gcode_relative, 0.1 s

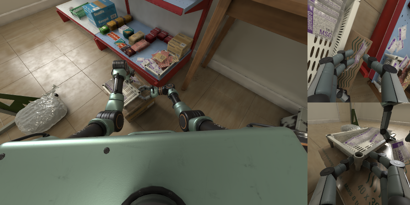R 521 80 216, 8 96 -28, 100 -5 8, 27, tips 0 -20 146, 12 34 147, -12 16 146. L 655 141 247, 39 -9 -91, 81 -43 39, 20, tips 0 18 146, 12 -20 146, -12 -17 147. Camera 114 -3 904, 43 -2 -90, -5 -100 0

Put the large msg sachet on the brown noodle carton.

T1 G91 G1 X0.0 Y0.0 Z0.0 A0.0 B0.0 C0.0 S12.9
T1 M100 (thumb) 0.0 1.0 -0.1
T2 G91 G1 X-1.8 Y3.7 Z9.3 A-0.4 B-0.2 C-0.9 S17.9
T2 M100 (index) 0.0 2.4 -0.2
